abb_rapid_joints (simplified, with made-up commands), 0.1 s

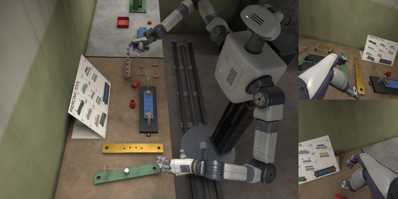R joints 34 97 -59 116 21 -22 136, 522 -443 204, 52 52 -68, 70 -72 0, 46, tips 15 16 125, 24 78 125, 6 78 126, -10 40 66, -22 39 59. L joints 10 41 11 111 76 -71 33, 527 281 231, 7 -77 -64, -100 -9 0, 96, tips 15 12 123, 21 -106 124, 4 -106 125, -13 -107 122, -28 -104 102. Torso joints 733. Base. Camera 788 676 1219, -21 -58 -79, -96 28 4
T_ROB_R: MoveAbsJ [33.8,97.5,-58.8,116.1,21.4,-21.6,135.6], v10, fine, tool0;
T_ROB_R: g_MoveTo 46.3;
T_ROB_R: Set_thumb [15.2,16.3,124.7];
T_ROB_R: Set_index [23.8,77.5,125.3];
T_ROB_R: Set_middle [6.1,77.7,125.6];
T_ROB_R: Set_ring [-9.6,39.9,66.4];
T_ROB_R: Set_little [-21.5,39.3,59.0];
T_ROB_L: MoveAbsJ [9.5,40.9,10.9,110.9,75.9,-70.6,33.4], v10, fine, tool0;
T_ROB_L: g_MoveTo 96.0;
T_ROB_L: Set_thumb [15.0,12.0,123.1];
T_ROB_L: Set_index [21.1,-105.6,124.2];
T_ROB_L: Set_middle [4.0,-106.2,125.3];
T_ROB_L: Set_ring [-12.5,-106.9,121.5];
T_ROB_L: Set_little [-28.1,-104.4,102.2];
Set_torso [733.4];
Set_base [0.0,0.0,0.0];

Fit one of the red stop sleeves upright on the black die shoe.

T_ROB_R: MoveAbsJ [33.6,91.6,-62.6,117.8,11.4,-29.2,141.3], v300, fine, tool0;
T_ROB_R: g_MoveTo 47.1;
T_ROB_R: Set_thumb [15.3,15.7,124.7];
T_ROB_R: Set_index [23.7,77.8,125.3];
T_ROB_R: Set_middle [6.1,77.9,125.6];
T_ROB_R: Set_ring [-9.6,39.9,66.5];
T_ROB_R: Set_little [-21.4,39.3,59.1];
T_ROB_L: MoveAbsJ [10.8,42.6,12.7,104.8,79.9,-71.6,28.0], v300, fine, tool0;
